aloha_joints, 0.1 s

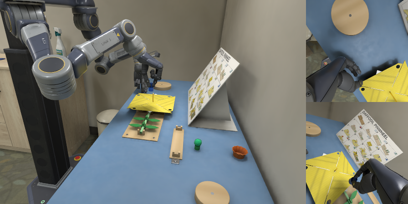R joints 37 66 -77 108 47 -79 37, 487 -65 927, 0 -1 -100, 90 44 0, 0, tips 15 35 124, 17 55 125, 6 44 67, -10 42 59, -21 40 54. L joints 74 27 -79 111 48 -98 121, 408 144 827, 20 -84 -50, 1 -51 86, 16, tips 15 -31 125, 24 -62 126, 6 -63 126, -10 -40 66, -21 -39 60. Torso joints 540. Base. Camera 617 -838 1182, -14 91 -39, 99 17 3
[1.288, 0.478, -1.382, 1.940, 0.834, -1.709, 2.112, 0.17, 0.015, -0.031, 0.125, 0.024, -0.062, 0.126, 0.006, -0.063, 0.126, -0.010, -0.040, 0.066, -0.021, -0.039, 0.060, 0.650, 1.144, -1.347, 1.884, 0.816, -1.382, 0.645, 0.00, 0.015, 0.035, 0.124, 0.017, 0.055, 0.125, 0.006, 0.044, 0.067, -0.010, 0.042, 0.059, -0.021, 0.040, 0.054, 0.540, 0.000, 0.000, 0.000]

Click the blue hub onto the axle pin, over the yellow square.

[1.368, 0.493, -1.421, 1.985, 0.833, -1.682, 1.963, 0.17, 0.015, -0.031, 0.125, 0.024, -0.063, 0.126, 0.006, -0.063, 0.126, -0.010, -0.040, 0.066, -0.021, -0.039, 0.060, 0.512, 1.125, -1.375, 1.834, 0.727, -1.378, 0.746, 0.00, 0.016, 0.040, 0.123, 0.017, 0.050, 0.124, 0.006, 0.044, 0.068, -0.010, 0.042, 0.059, -0.021, 0.040, 0.054, 0.540, 0.000, 0.000, 0.000]
